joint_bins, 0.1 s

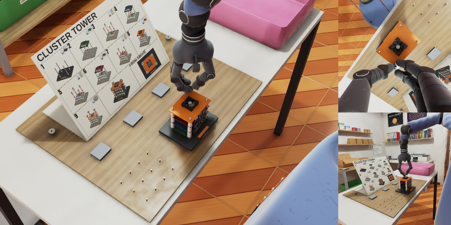R joints 123 30 -111 126 -71 21 129, 588 -78 143, -1 -1 -100, 56 83 -1, 2, tips 0 -13 176, 15 12 178, -15 10 177. Torso joints 554. Camera -79 463 1088, 51 -35 -78, -57 -82 0

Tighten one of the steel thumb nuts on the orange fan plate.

130 127 126 128 130 129 95 1 128 127 128 128 128 128 128 129 128 128
